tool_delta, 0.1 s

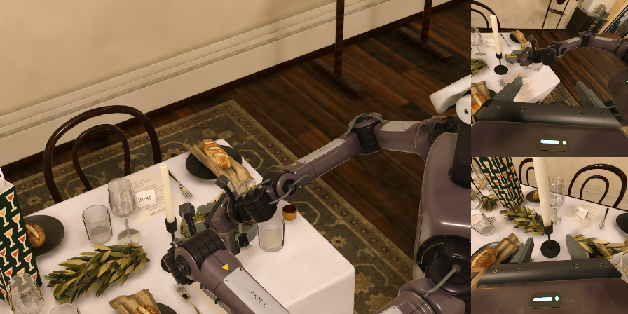R -170 1356 1473, -79 51 36, 40 -2 91, 65. L -78 1133 1177, 32 48 82, 93 -31 -19, 110. Camera 1540, -3 62 79, 100 5 0

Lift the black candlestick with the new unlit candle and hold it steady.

R467491536499500503500 L500500500
